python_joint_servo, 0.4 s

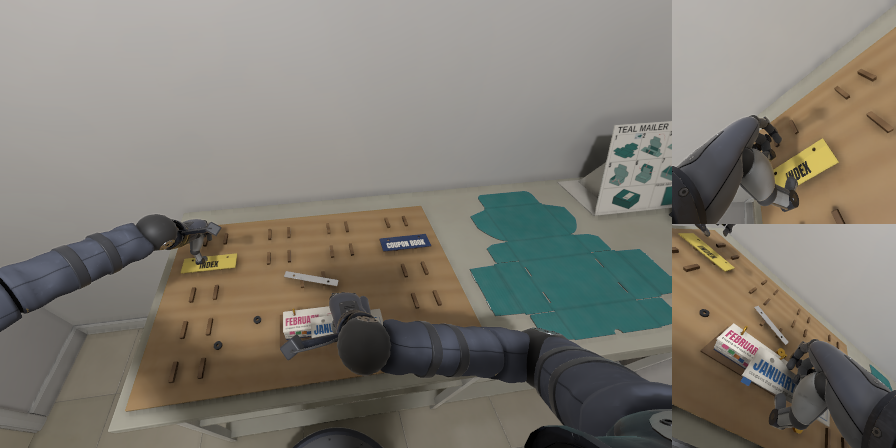R joints 29 28 -73 131 0 -102 75, 359 -51 968, 0 0 -100, 100 0 0, 24, tips 16 20 106, 16 74 107, 6 43 69, -10 41 61, -21 39 56. L joints 66 48 -90 82 45 -44 54, 637 282 943, 0 0 -100, -100 0 0, 37, tips 15 -11 113, 15 -83 114, 6 -43 74, -10 -41 66, -22 -39 59. Torso joints 839. Base. Camera 129 -11 1550, 67 -9 -73, -13 -99 0
right.servo_j([0.506, 0.490, -1.279, 2.293, 0.001, -1.784, 1.315])
right.gripper.move(0.024)
right.move_thumb(0.016, 0.020, 0.106)
right.move_index(0.016, 0.074, 0.107)
right.move_middle(0.006, 0.043, 0.069)
right.move_ring(-0.010, 0.041, 0.061)
right.move_little(-0.021, 0.039, 0.056)
left.servo_j([1.160, 0.834, -1.571, 1.430, 0.791, -0.761, 0.941])
left.gripper.move(0.037)
left.move_thumb(0.015, -0.011, 0.113)
left.move_index(0.015, -0.083, 0.114)
left.move_middle(0.006, -0.043, 0.074)
left.move_ring(-0.010, -0.041, 0.066)
left.move_little(-0.022, -0.039, 0.059)
torso.move(0.839)
base.move(0.000, 0.000, 0.000)

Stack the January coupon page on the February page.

right.servo_j([0.541, 0.357, -1.265, 2.121, 0.016, -1.743, 1.294])
right.gripper.move(0.023)
right.move_index(0.016, 0.073, 0.107)
right.move_middle(0.006, 0.043, 0.070)
left.move_index(0.015, -0.083, 0.115)
left.move_ring(-0.010, -0.040, 0.065)
left.move_little(-0.021, -0.039, 0.058)
